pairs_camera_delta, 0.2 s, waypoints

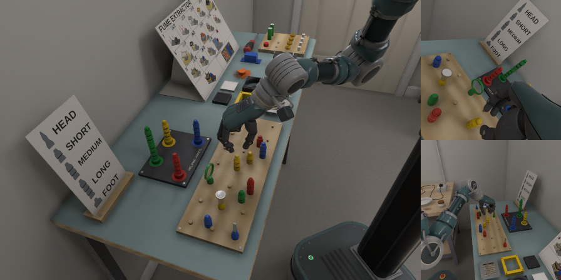R 72 14 788, 6 71 70, -100 6 2, 22, tips 15 28 125, 24 65 126, 6 65 125, -10 40 66, -21 39 60. Base. Camera 1487, -7 -72 -69

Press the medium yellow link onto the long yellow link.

position x=+0 y=+7 z=+6 rotation rx=+0.0 ry=+0.0 rz=-0.1 grip=+1 thumb thumb_x=+0 thumb_y=+0 thumb_z=+0 middle middle_x=+0 middle_y=+0 middle_z=+0 ring ring_x=+0 ring_y=+0 ring_z=+0 little little_x=+0 little_y=+0 little_z=+0 | base forward=+0 left=+0 turn_left=+0.0
